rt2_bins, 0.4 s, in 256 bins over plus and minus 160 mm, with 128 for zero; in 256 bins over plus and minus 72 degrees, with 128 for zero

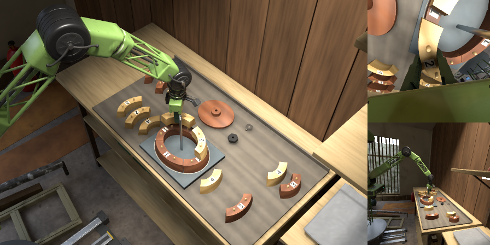R 941 -96 116, 0 1 -100, -69 -73 0, 34. Base. Camera 378 -1012 1372, 35 54 -77, 83 -56 -2

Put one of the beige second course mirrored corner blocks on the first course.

0 131 120 120 128 129 125 206 128 128 128
